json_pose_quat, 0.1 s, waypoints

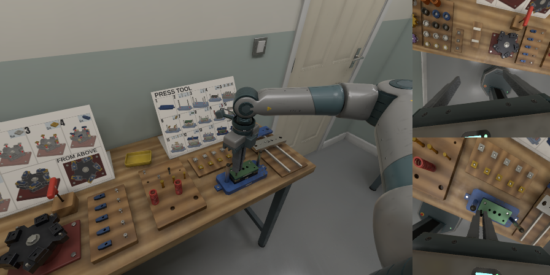R 532 -327 917, 0 0 -100, 38 -93 0, 9. L 391 402 1125, 0 0 -100, 41 -91 0, 128. Base. Camera 134 -34 1421, 73 -31 -61, -39 -92 0
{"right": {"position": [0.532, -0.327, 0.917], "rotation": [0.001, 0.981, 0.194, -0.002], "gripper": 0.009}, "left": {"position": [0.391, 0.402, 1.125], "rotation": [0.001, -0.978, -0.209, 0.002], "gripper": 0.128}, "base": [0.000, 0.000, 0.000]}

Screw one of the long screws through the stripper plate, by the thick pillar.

{"right": {"position": [0.532, -0.328, 0.910], "rotation": [0.000, 0.981, 0.193, -0.002], "gripper": 0.000}, "left": {"rotation": [-0.001, -0.978, -0.209, 0.003]}}
